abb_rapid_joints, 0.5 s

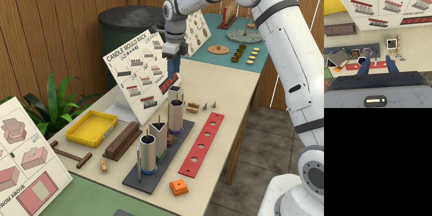R joints 32 40 78 0 62 -38, 596 -334 215, 0 0 -100, 11 -99 0, 46. Torso joints 545. Base. Camera 150 509 686, 42 -72 -55, -86 -51 1
MoveAbsJ [31.9,39.9,77.9,-0.1,62.0,-37.9], vmax, fine, tool0;
g_MoveTo 45.5;
Set_torso [544.7];
Set_base [0.0,0.0,0.0];

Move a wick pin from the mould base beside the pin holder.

MoveAbsJ [24.2,28.1,99.4,0.0,53.0,-30.2], vmax, fine, tool0;
g_MoveTo 24.4;
Set_base [-0.1,0.0,0.0];
